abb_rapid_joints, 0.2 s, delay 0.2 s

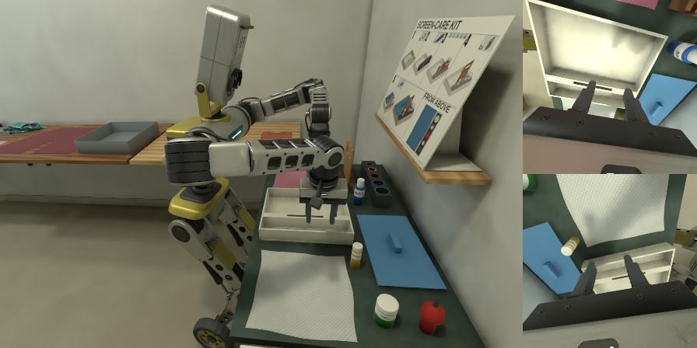R joints 126 47 -125 102 -61 75 -57, 437 -211 162, -3 14 -99, -98 -19 0, 50. L joints 107 23 -95 104 -75 80 2, 394 11 164, 3 -13 -99, 98 19 0, 50. Torso joints 343. Base. Camera 500 -783 619, -32 81 -49, 94 33 -6
T_ROB_R: MoveAbsJ [126.4,47.0,-125.0,102.0,-60.6,74.9,-57.3], vmax, fine, tool0;
T_ROB_R: g_MoveTo 49.9;
T_ROB_L: MoveAbsJ [106.7,22.8,-95.0,104.1,-75.2,80.0,1.6], vmax, fine, tool0;
T_ROB_L: g_MoveTo 50.1;
Set_torso [343.1];
Set_base [0.0,0.0,0.0];

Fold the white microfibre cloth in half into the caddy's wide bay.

T_ROB_R: MoveAbsJ [124.1,53.3,-123.7,102.0,-64.5,77.3,-61.0], vmax, fine, tool0;
T_ROB_L: MoveAbsJ [105.1,17.2,-95.2,100.9,-76.7,77.4,4.0], vmax, fine, tool0;
Set_base [0.0,-0.1,0.0];
